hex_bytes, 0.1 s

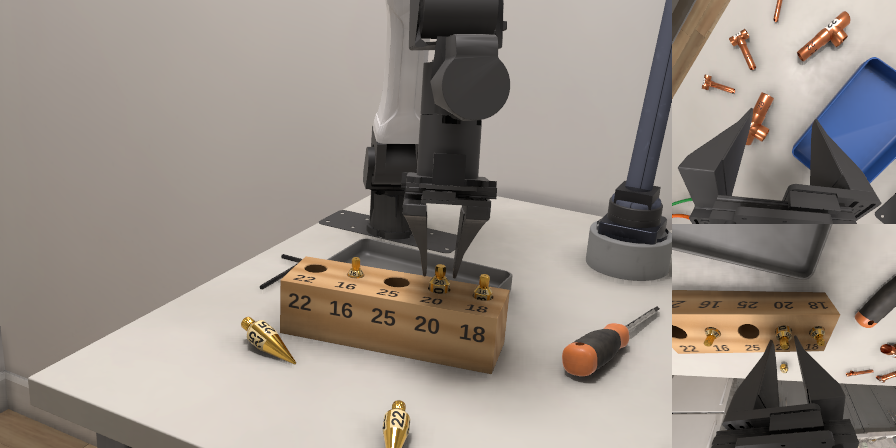R 113 341 822, -2 97 -24, 99 0 -11, 26. L 495 314 570, -44 88 -19, 6 23 97, 75. Camera 1227, 1 34 94, 100 -3 0

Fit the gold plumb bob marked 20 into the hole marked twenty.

8047F778E8088147FF95A800800800800800800000
